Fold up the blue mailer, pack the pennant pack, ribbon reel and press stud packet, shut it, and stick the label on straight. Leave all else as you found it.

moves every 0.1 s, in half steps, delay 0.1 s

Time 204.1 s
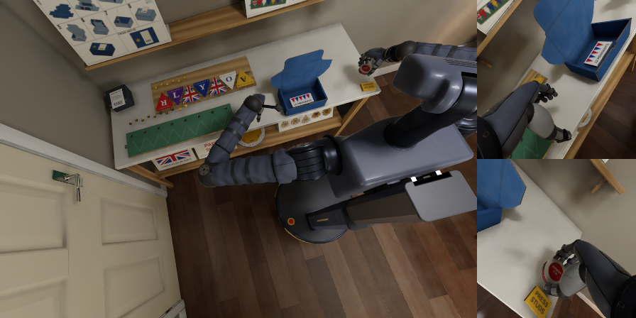C570 R633733444500600500458500591051t516512625i521578626m504579626r487572622l472573609e707662377 L501728389498600495482495402079t515500625i521406626m504406625r487405622l473405607e454681299

R417496445500502500500
R410498460500504500500
R403502472
R401502476497502499500
R403502474497504499500e421516559
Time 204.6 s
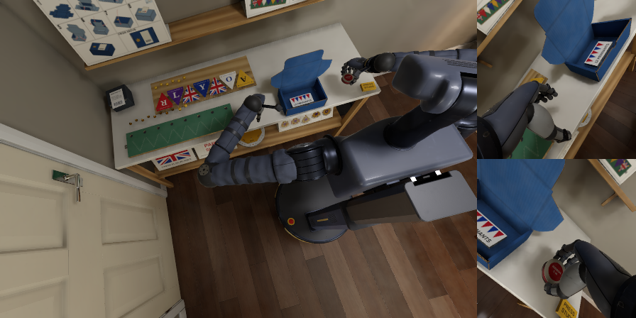C570 R609732432500600500460500592051t516512625i521578626m504579626r487572622l472573609e698666387 L501728389498600495482495402079t515500625i521406626m504406625r487405622l473405607e454681299

R404500476500506500500e418518554
R404502476501506502500e412520548
R403504474501506502500e406524543
R404504476500506500500e402520538
R404506476500506500500e398520531
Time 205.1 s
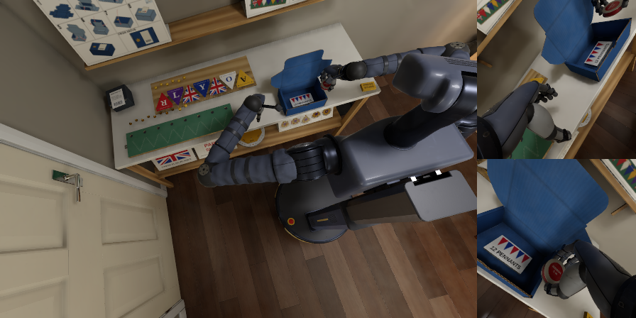C570 R582733426500600500465500594051t516512625i521578626m504579626r487572622l472573609e674672401 L501728389498600495482495402079t515500625i521406626m504406625r487405622l473405607e454681299

R403506474500508500500e395520523
R404506473500510500500e394522514
R405508475500510500500e394518507
R404510476500508500500e393516500
R426508480500506500500
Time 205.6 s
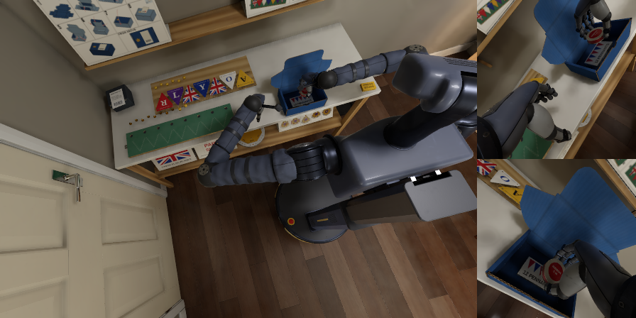C570 R556735419500600499473501596051t516512625i521578626m504579626r487572622l472573609e646677407 L501728389498600495482495402079t515500625i521406626m504406625r487405622l473405607e454681299

R466502489 L500500500
hold
R503500501501500502500
hold
R500500500
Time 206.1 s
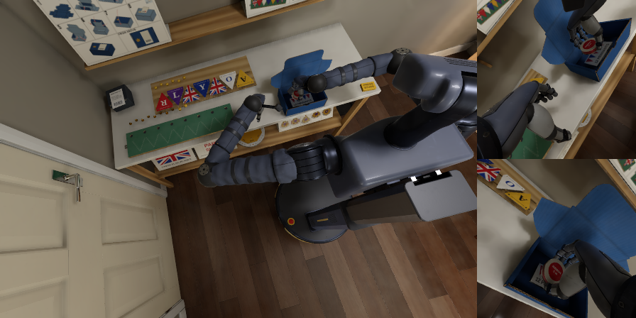C570 R549736417500600500475500597051t516512625i521578626m504579626r487572622l472573609e635679406 L501728389498600495482495402079t515500625i521406626m504406625r487405622l473405607e454681299

hold
hold
hold
R501498502
Rt500518497i500489498
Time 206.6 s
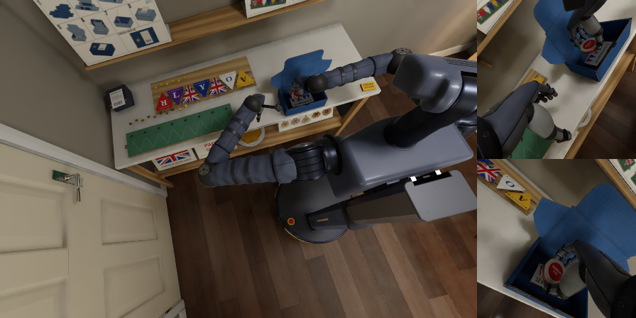C570 R549736417500600500475500597051t516512625i521578626m504579626r487572622l472573609e635679406 L501728389498600495482495402079t515500625i521406626m504406625r487405622l473405607e454681299

hold
hold
R501532509
R500562514500502500500
R500572510
R499564503e495528489
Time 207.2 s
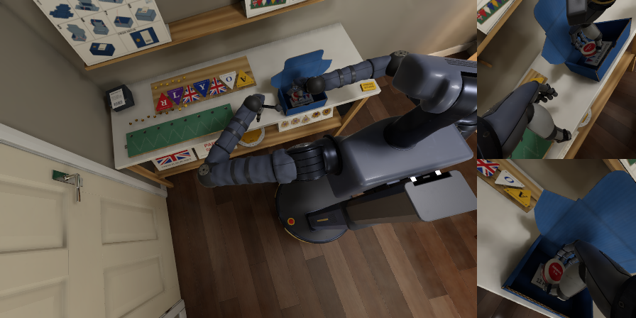C570 R549742419500600499476501597051t515512624i522578625m504579626r487572622l472573609e635682405 L501728389498600495482495402079t515500625i521406626m504406625r487405622l473405607e454681299

R502548499e495516493
R502530499e497512495
R500514500
R500504500
hold
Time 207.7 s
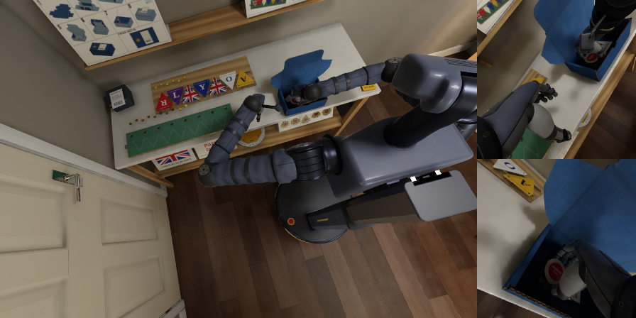C570 R549754419500600500476500597051t515512624i522578625m504579626r487572622l472573609e634687403 L501728389498600495482495402079t515500625i521406626m504406625r487405622l473405607e454681299

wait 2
Rt501514499i499493499m500495499
Rt500505500i500497500m500498500
Rt500499500i500501500m500501500r500501500l500501500
Rt500498500i500502500m500502500r500503500l500503500
Rt500497500i500503500m500503500r500504500l500504500
Rt500496500i500504500m500504500r500505500l500505500
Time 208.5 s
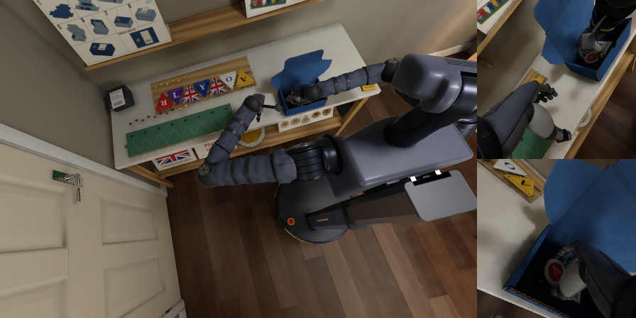C570 R549754419500600500476500597055t515510624i522580625m504580626r487573622l472574609e634687403 L501728389498600495482495402079t515500625i521406626m504406625r487405622l473405607e454681299

Rt500493500i500509500m500509500r500515500l501513500
Rt500495500m500507500
Rt500498500
Rl500504499
hold
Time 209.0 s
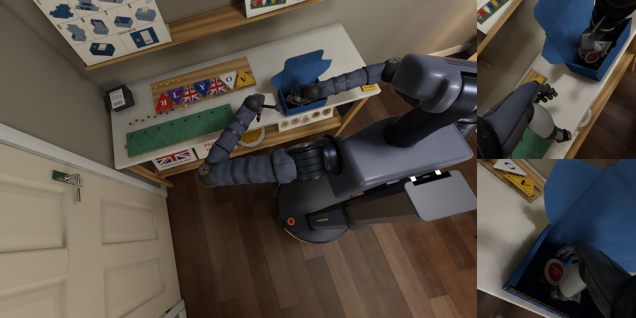C570 R549754419500600500476500597070t515504624i522589626m504589626r487589622l473589609e634687403 L501728389498600495482495402079t515500625i521406626m504406625r487405622l473405607e454681299

hold
R500496500
R500474500
R502446499
R502422496
R510416490e511456517
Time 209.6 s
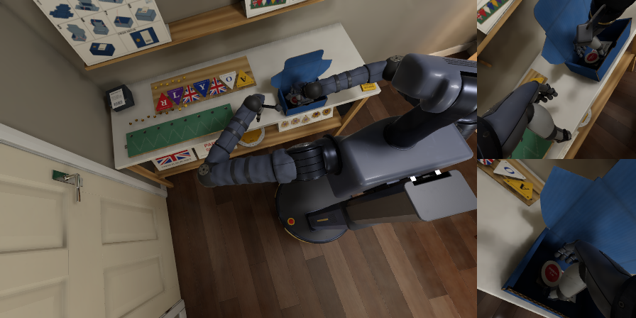C570 R549748419500600500476500597070t515504624i522589625m504589626r487589622l473591609e635685404 L501728389499600495482495402079t515500625i521406626m504406625r487405622l473405607e454681299

R548440492e545466513
R590476497500502500500e584480506
R612492501500504500500
R613494503499504498500
R610496502499504498500
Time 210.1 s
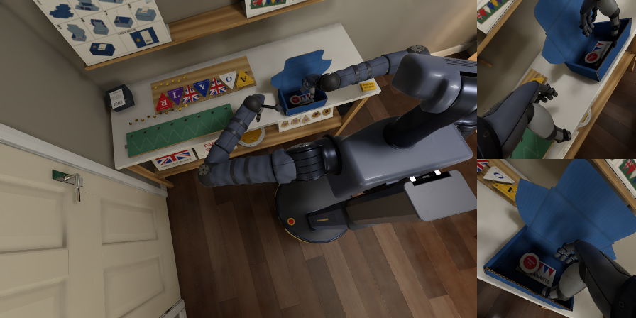C570 R565735418500600500478499597070t515504624i522589625m504589626r487589622l473591609e651677406 L501728389499600495482495402079t515500625i521406626m504406625r487405622l473405607e454681299

R609496503499504498500e608482474
R609494503500504500500e606476467
R610494505500504500500e606476457
R609496508499504498500e605476448
R609496511499504498500e601474438
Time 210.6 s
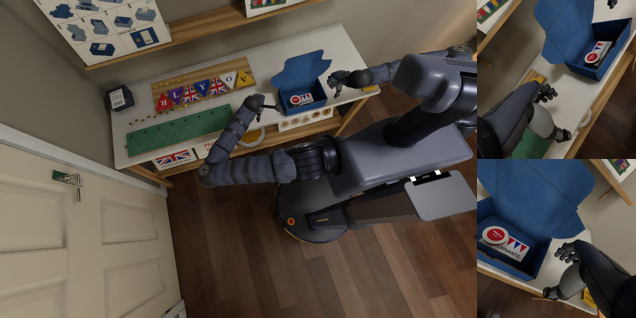C570 R595734419500600500481500598070t515504624i522589625m504589626r487589622l473591609e681673398 L501728389499600495482495402079t515500625i521406626m504406625r487405622l473405607e454681299

R609496511500504500500e595470430
R609498511500504500500
R608496513
R608496516500504500500
R609498518
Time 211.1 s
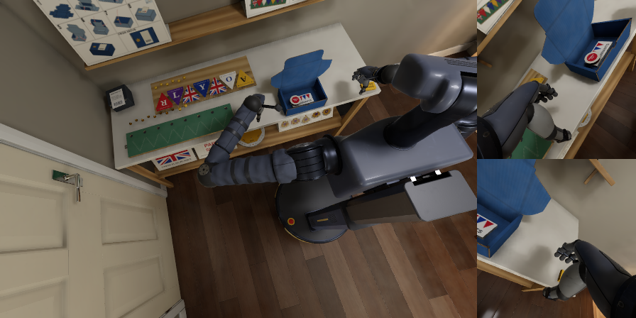C570 R625733422500600500484500599070t515504624i522589625m504589626r487589622l473591609e706665378 L501728389499600495482495402079t515500625i521406626m504406625r487405622l473405607e454681299

R604502521499504498500
R580524528
R550544531500502500500
R524534520
R507512507
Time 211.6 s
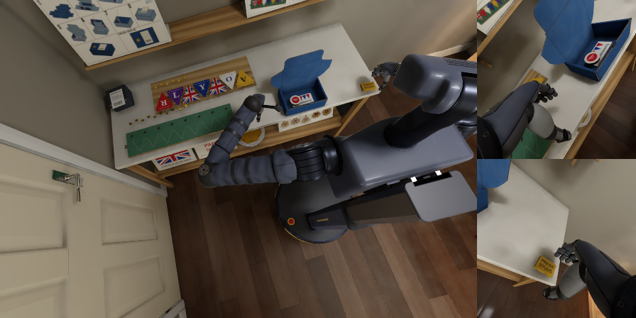C570 R649737429500600500487500599070t515504624i522589625m504589626r487589622l473591609e716661363 L501728388498600495482495402079t515500625i521406626m504406625r487405622l473405607e454681299

hold
hold
hold
hold
hold
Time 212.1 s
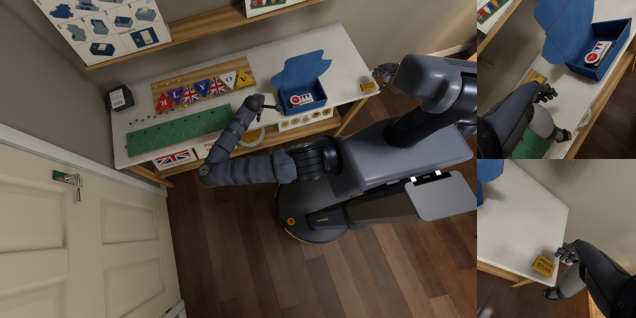C570 R650739429500600500487500599070t515504624i522589625m504589626r487589622l473591609e716661363 L501728389498600495482495402079t515500625i521406626m504406625r487405622l473405607e454681299

hold
R499498498
hold
R497500499
hold
hold
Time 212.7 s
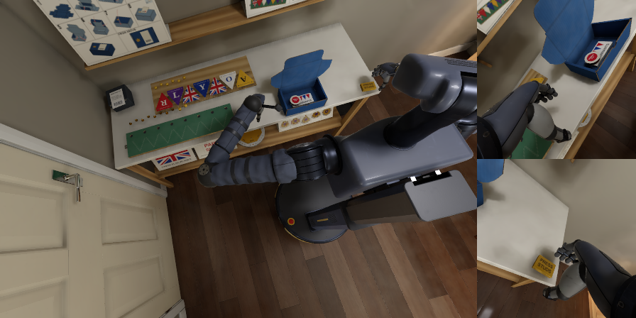C570 R650738429500600500487500599070t515504624i522589625m504589626r487589622l473591609e716662363 L501728389498600495482495402079t515500625i521406626m504406625r487405622l473405607e454681299

hold
R497528507t500503500i499499500m500499500r500499500l500499500
R496556515t500508500i499496500m500498499
R494562523t500503500i500499500m500499500e481520532
R495552528t500499500l499503499e478516535
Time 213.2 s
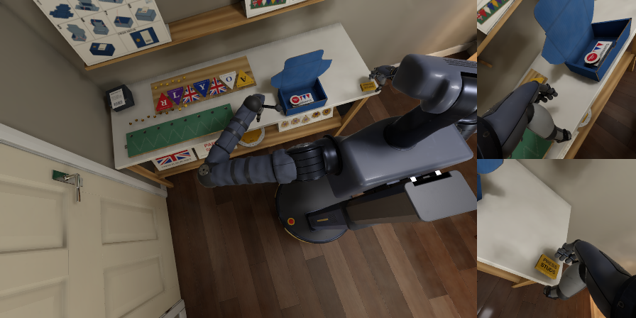C570 R649746431500600500487500599064t515509624i521587625m504588625r487589622l474587610e714664366 L501728389498600495482495402079t515500625i521406626m504406625r487405622l473405607e454681299

R495542525
R497534521
R498530516
R500524510
R499514503
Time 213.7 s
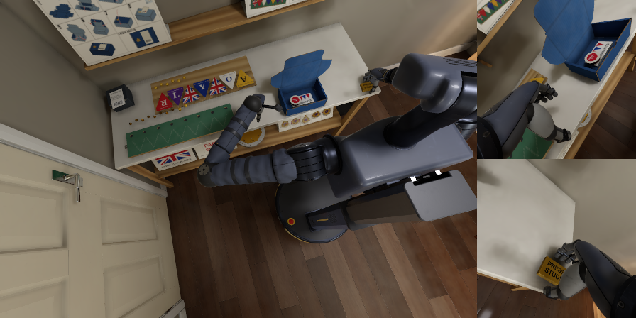C570 R648757437500600500487500599067t515506624i521588625m504588626r487589622l473588610e709668373 L501728389498600495482495402079t515500625i521406626m504406625r487405622l473405607e454681299

R500504500
hold
hold
Rt500508500i500492500m500492500r500492500l499495500
Rt500512500i500488500m500488500r500489500l499491500
Rt500511500i500489500m500488500r500489500
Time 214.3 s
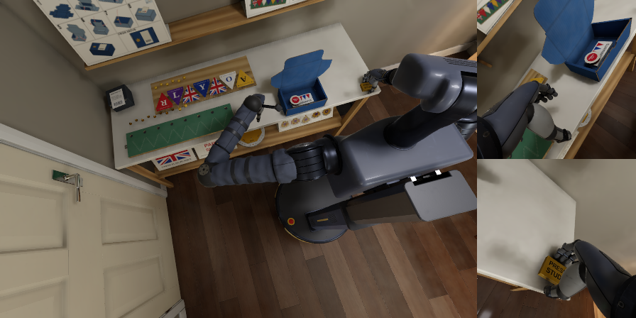C570 R648758438500600500487500599058t515510625i521583626m504584626r487584622l473583611e709669373 L501728389498600495482495402079t515500625i521406626m504406625r487405622l473405607e454681299

Rt500510500i500488500m500487500r500488500l500497498
Rt500510500i500495500m500494500r500493500l500494499
Rt500501499i500499499m500499499r500494499l500493499
Rt501509498i500497499m500499498r501498499
Rt501515497i499493499m500497499l500498500
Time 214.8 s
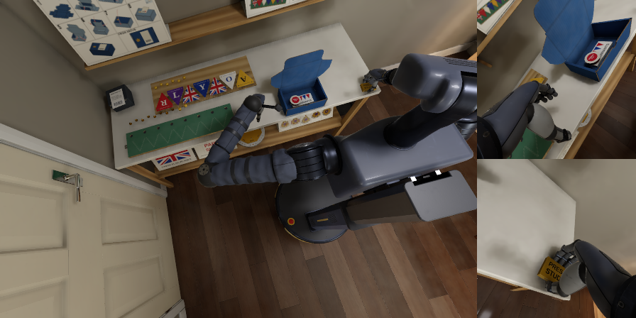C570 R648758438500600500487500599042t515516625i521574625m504574626r487572622l472572609e709669373 L501728389498600495482495402079t515500625i521406626m504406625r487405622l473405607e454681299

Rt500518497i499492499m500496499
Rt500518496i500490498m500494499l500498500
Ri500489498l500497500
hold
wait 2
R501488497
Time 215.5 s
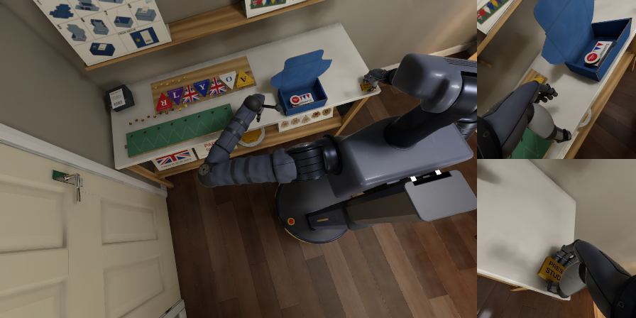C570 R648758438500600500487500599040t516519624i521574625m504573625r488573622l472568609e709669373 L501728389498600495482495402079t515500625i521406626m504406625r487405622l473405607e454681299

R503466491
R507442478t499518497
R506426462
R506418455
R505416458
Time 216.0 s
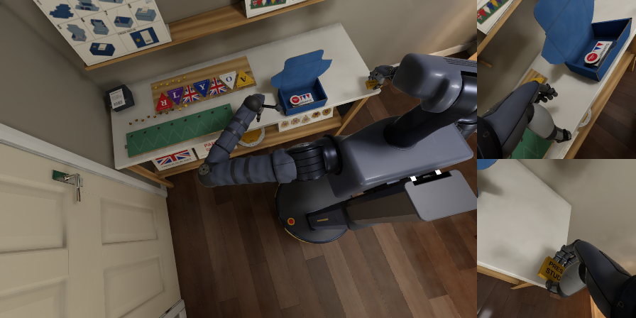C570 R649744432500600500487500599040t515518624i521573625m504573625r488573622l472568609e713664367 L501728389498600495482495402079t515500625i521406626m504406625r487405622l473405607e454681299

R479436469498498501500
R433472483498496501500
R398498492499496498500e456516581
R387504495499496498500e438524593
R387502495500494500500e433526587
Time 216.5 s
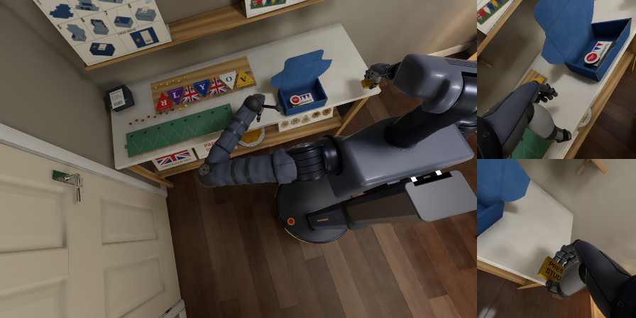C570 R634734426500600500485500599040t515518624i521573625m503573625r488573622l472568609e712663370 L501728389498600495482495402079t515500625i521406626m504406625r487405622l473405607e454681299

R390502491e425528582
R392500494500496500500e416526579
R390502495500494500500e409526572
R389502493e406524564
R391502492500496500500e400524556
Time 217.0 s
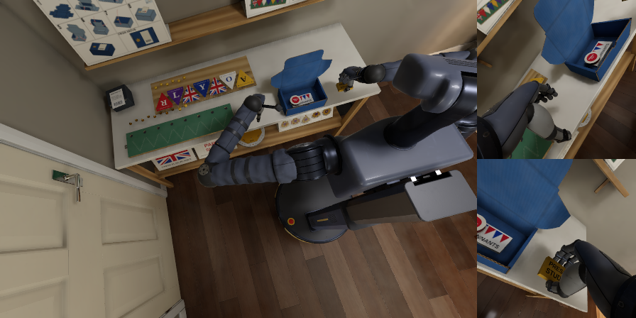C570 R603735424500600500480500598040t515518624i521573625m503573625r488573622l472568609e691670392 L501728389498600495482495402079t515500625i521406626m504406625r487405622l473405607e454681299

R391502492500494500500e397520548
R391502492e394518540
R391502492501496502500e395518531
R391502492501496502500e395514523
R416502494500496500500
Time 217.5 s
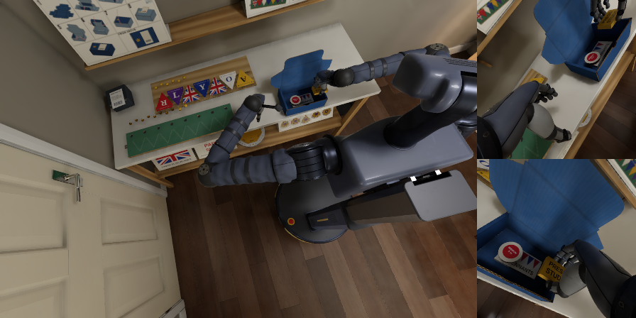C570 R573735422500600500477500597040t515518624i521573625m503573625r488573622l472568609e662675405 L501728389498600495482495402079t515500625i521406626m504406625r487405622l473405607e454681299

R462500497
hold
hold
R502500499501500502500
hold
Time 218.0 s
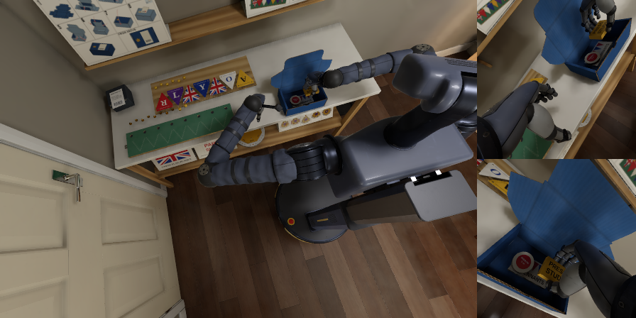C570 R565736421500600500475500597040t515518624i521573625m503573625r488573622l472568609e651676407 L501728389498600495482495402079t515500625i521406626m504406625r487405622l473405607e454681299

R500500500
hold
hold
R504500502
hold
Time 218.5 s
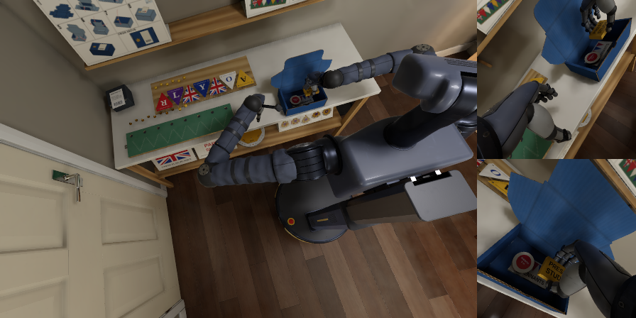C570 R565736421500600500475500597040t515518624i521573625m503573625r488573622l472568609e652677406 L501728389498600495482495402079t515500625i521406626m504406625r487405622l473405607e454681299

hold
hold
R498532508500498500500
R496562515500496500500
R497572509e492530491
R498564504
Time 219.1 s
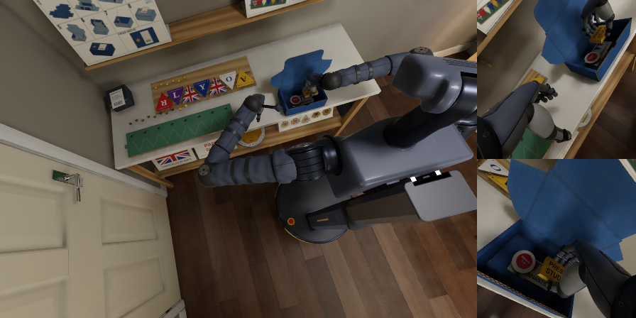C570 R565742423500600500474500597040t515518624i521573625m503573625r488573622l472568609e652680406 L501728389498600495482495402079t515500625i521406626m504406625r487405622l473405607e454681299

R500548500t499518496i500490498m501494498r499498500
R501530497
R502514499
hold
hold
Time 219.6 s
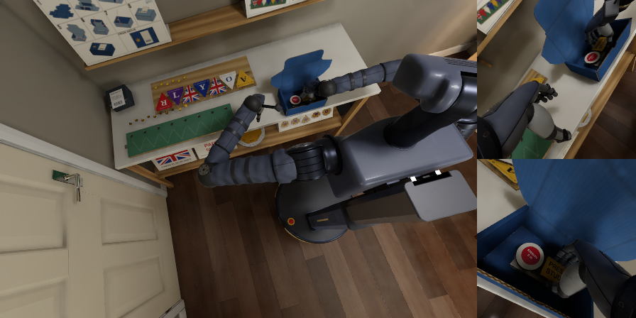C570 R565754423500600500474500596040t514518624i521573625m504573625r487574622l472568609e650685404 L501728389498600495482495402079t515500625i521406626m504406625r487405622l473405607e454681299

hold
hold
R498500501
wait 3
Rt500509499i500495500m500497500r500499500 L536498507497500499500
Rt501500500i500499500m500499500r500499500 L574496513496502501500
Rt500498500i500501500m500501500r500502500l500502500 L589496517496502501500
R500496500t500498500i500503500m500503500r500503500l500503500 L588496515496502501500
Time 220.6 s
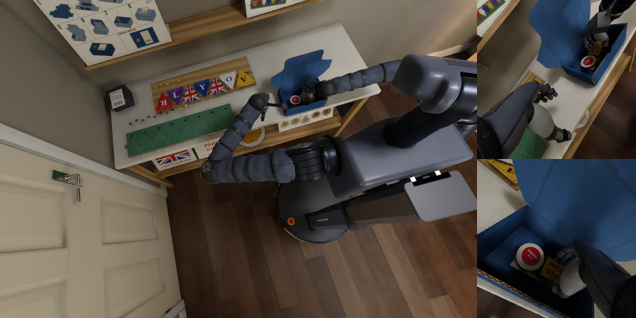C570 R565754424500600500474500596041t514517624i521574626m504574626r487574622l472568609e650685404 L508728390499600493481493402079t515500625i521406626m504406625r487405622l473405607e456687305

R500474500t500497500i500504500m500504500r500505500l500505500 L587496514496502501500
R501446497t500495500i500507500m500507500r500508500l500510500 L581496512497502502500
R503422493t500496500l500513500e509458513 L552496508
R510414490498498501500t500498500r501503499e518454512
R545438491497494509500e568466497
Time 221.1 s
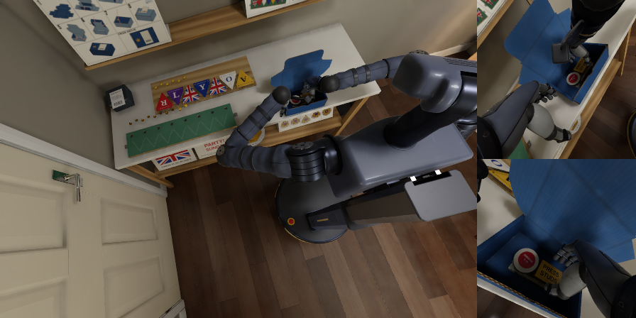C570 R565743423500600500474500597054t514512624i521581626m504581626r487582622l472580609e651680405 L529727393497599490480489403079t515500625i521406626m504406625r487405622l473405607e467699324

R583470497494492519500e624480476 L499500498499500498500
R605486501491492523500e647484456
R609488501491490526500e646484437
R605486501491490526500e640476424
R602488501490490524500e625464417
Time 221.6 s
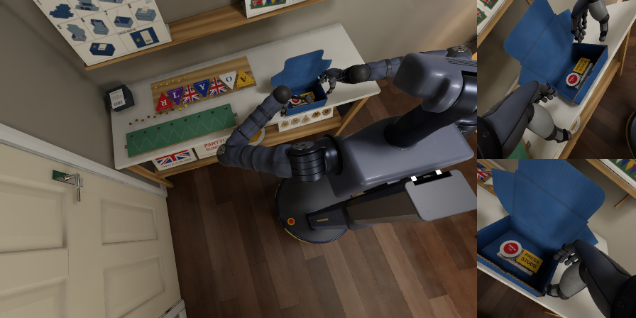C570 R585733422484598494467500594056t514511624i521582626m504582626r488582621l472584609e682674397 L529727393498599489480489403079t515500625i521406626m504406625r487405622l473405607e467699324

R602488501490490524500
R602488501490490524500
R598490501490490521500
R589488502489492520500
R561490504493496514500
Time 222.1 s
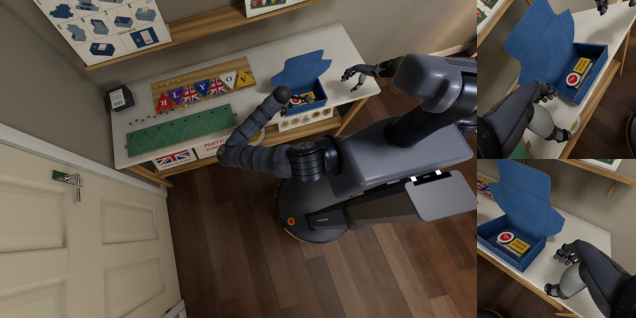C570 R612730422464592483458500591056t514511624i521582626m504582626r488582621l472584609e710664373 L529727393498599489480489403079t515500625i521406626m504406625r487405622l473405607e467699324

R526496502497498507500
R504500499
hold
hold
Lt506497501i501496499m500499500
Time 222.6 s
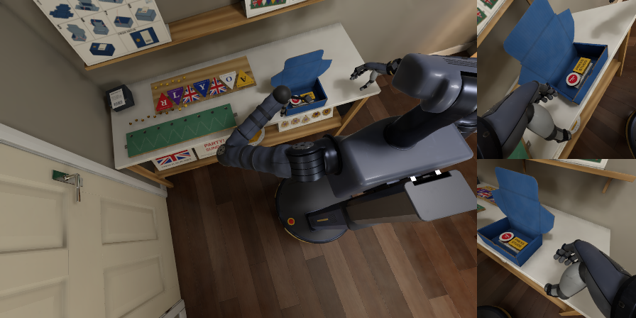C570 R620729422458588479456500590056t514511624i521582626m504582626r488582621l472584609e714661366 L529727393498599489480489403079t515500625i521406626m504406625r487405622l473405607e467699324

Lt533479499i502486496m500488500r500495500l499499500
Lt554452486i504467486m500469496r499484497l497493497
Lt548429467i505459475m501456487r497470491l493485491
Lt513422454i504471480m501458478r496463483l491480485
Lt488443463i502486488m501478486r496469481l491481484
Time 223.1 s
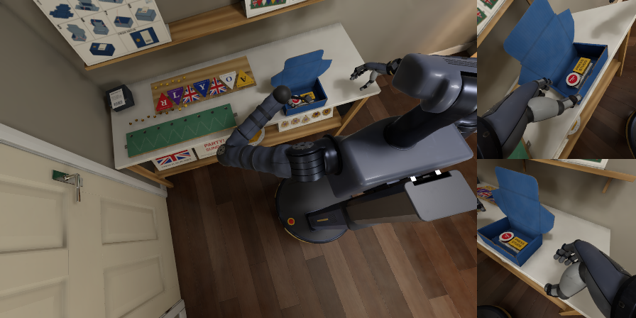C570 R620729422458588479456500590056t514511624i521582626m504582626r488582621l472584609e714661367 L529727393498599489480489403060t576441603i525367607m504365618r485381616l468395602e467699324

Lt482470480i501494493m500491492r499489492
Lt488490494i500498498m500499499r500497497l497494493
Lt494502506i501508507m500523515r501513509l499500499
Lt492511514i502518516m500580515r503559517l502524513
Lt485518516i502522517m501604475r506596487l511566505
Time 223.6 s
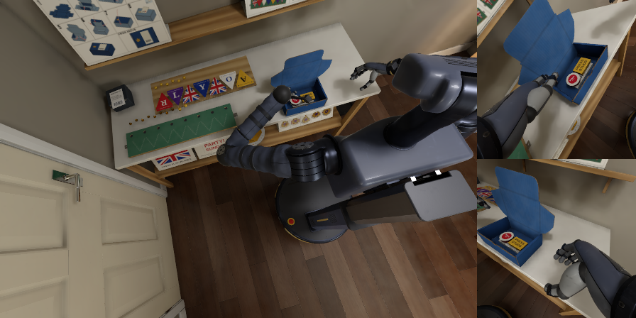C570 R620729422458588479456500590056t514511624i521582626m504582626r488582621l472584609e714661367 L529727393498599489480489403020t556400580i527363604m505366618r484370610l461384593e467699324

Lt479518512i501522514m501577444r506581447l516577471
Lt483512505m501528450r504538442l511549451
Lt490505502i500509504l507514463
Lt498502500m500500493l503499485
Lt500502500m500499495r500499497l501499495
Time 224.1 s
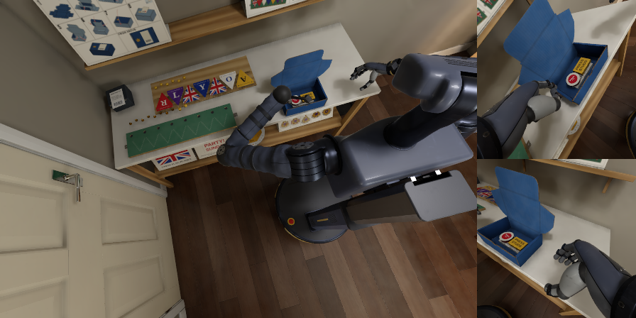C570 R620729422458588479456500590056t514511624i521582626m504582626r488582621l472584609e714661367 L529727393498599489480489403000t532420594i529389621m506461568r491463561l478464558e467699324

Rt507504501i500505500m500501500
Rt532519498i501522497m500514502r500506501l500501500
Rt551542485i503541488m500540498r498523500l497508498
Rt546562467i504549476m500558484r497542491l493519493
Rt515568456i504536477m500548479r496546482l490531482
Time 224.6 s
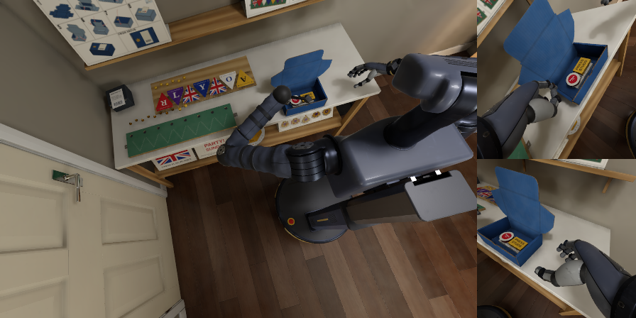C570 R620729422458588479456500590058t559540617i523615619m504611627r486599622l471590608e714661367 L529727393498599489480489403000t533422594i529390621m506460564r490462559l478463555e467699324

Rt488553462m500525484r497531483l491528479
Rt486527481i501507492m500510492r498515489l496514489
Rt492509494i501501499m500503497r499508493l498505495
Rt497495508i501494506m500477514r500493505l500498502
Rt491488515i502480517m501420515r503443519l503472515
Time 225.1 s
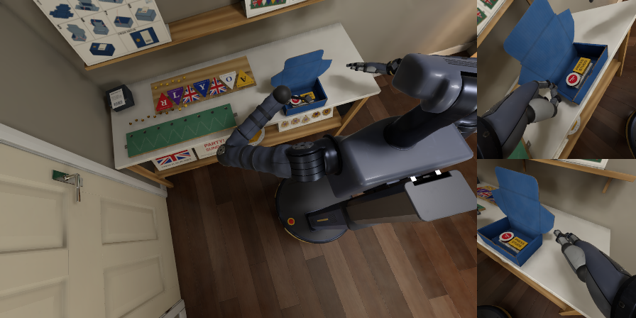C570 R620729422458588479456500590028t560602576i527642599m504648607r483641602l461620589e714661367 L529727393498599489480489403000t533422594i529390621m506460564r490462559l478463555e467699324

Rt483482516i502475519m501396475r507403491l512432505
Rt477483511m501423444r507415450l516423471
Rt482490506i501491505m501472450r505460440l510451453
Rt491495501i500492503l507487464
Rt498497500m500500493l503501484
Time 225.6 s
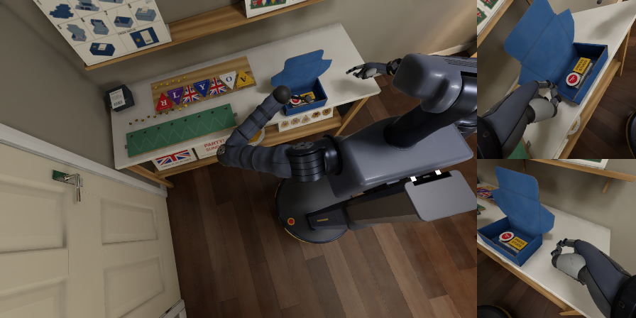C570 R620729422458588479456500590000t533581595i529615619m506539570r490537564l477535564e714661367 L529727393498599489480489403000t533422594i529390621m506460564r490462559l478463555e467699324

Rt500498500m500501495l501502494
Rt500498500l500500498
Rl500500499e503512493
Rl500500499
Re502520492
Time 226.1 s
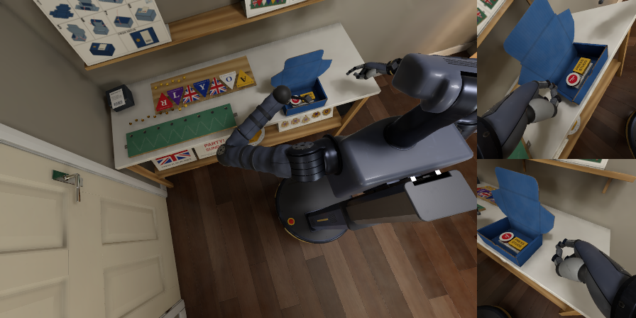C570 R620729422458588479456500590000t533578594i529610621m506540564r490538559l478537555e714662366 L529727393498599489480489403000t533422594i529390621m506460564r490462559l478463555e467699324

Re502522492
Re502520492
Re500520493
Re500524490
Re500526490
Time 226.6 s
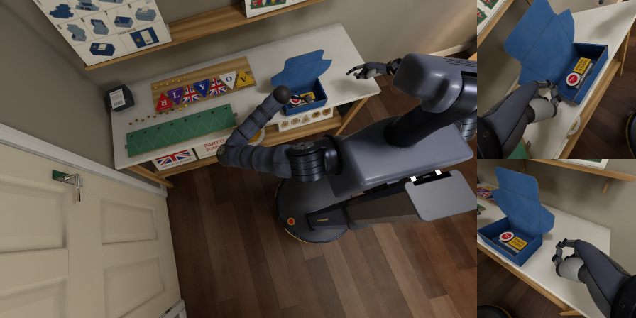C570 R620729422458588479456500590000t533578594i529610621m506540564r490538559l478537555e715668364 L529727393498599489480489403000t533422594i529390621m506460564r490462559l478463555e467699324

Re499526491
Re499524491
Re498528489
Re497534488
Re495538486
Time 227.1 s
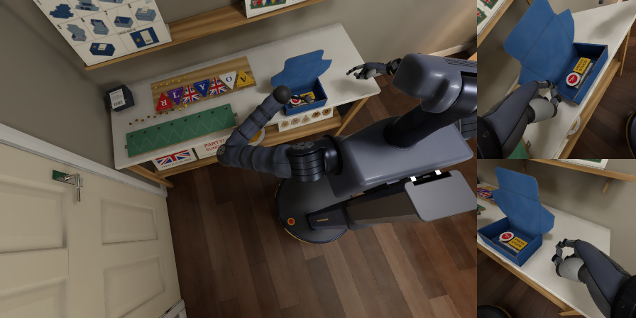C570 R620729422458588479456500590000t533578594i529610621m506540564r490538559l478537555e714675361 L529727393498599489480489403000t533422594i529390621m506460564r490462559l478463555e467699324

Re493540486
Re489546483
Re486552483
Re482558481
Re475564481
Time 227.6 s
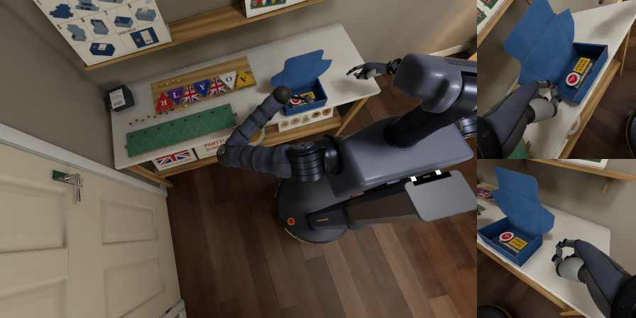C570 R620729422458588479456500590000t533578594i529610621m506540564r490538559l478537555e712687357 L529727393498599489480489403000t533422594i529390621m506460564r490462559l478463555e467699324

Re468570478
Re465566480
hold
Re491514497
hold
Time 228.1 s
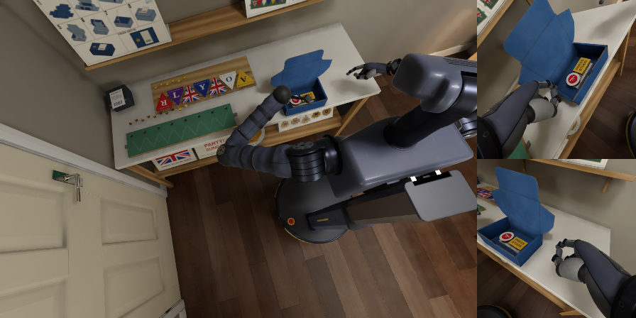C570 R620729422458588479456500590000t533578594i529610621m506540564r490538559l478537555e705702352 L529727393498599489480489403000t533422594i529390621m506460564r490462559l478463555e467699324

hold
R491506526493502514500 L531516517494500495500
R482514548488504528500 L559532537489502491500
R477518559485506535500 L560546546489506495500
R476518557485506535500 L544556543494506502500
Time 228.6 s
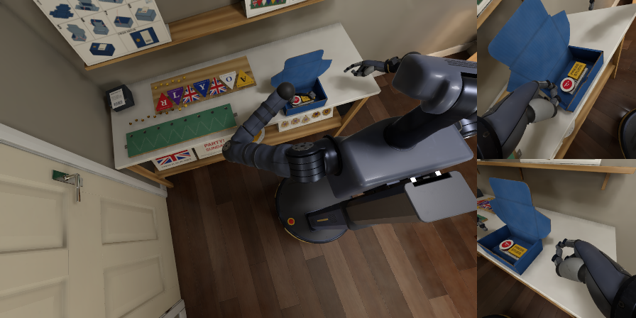C570 R617730428446581475458500591000t533578594i529610621m506540564r490538559l478537555e701706354 L537731398502599484478485404000t533422594i529390621m506460564r490462559l478463555e472703330

R471516549486504533500 L529562531499506506500
R464514546486504533500 L519564524501506509500
R456514545485504532500 L508558516503504508500
R452516540487504531500 L503548508502502503500
R470510523492504520500 L500538500
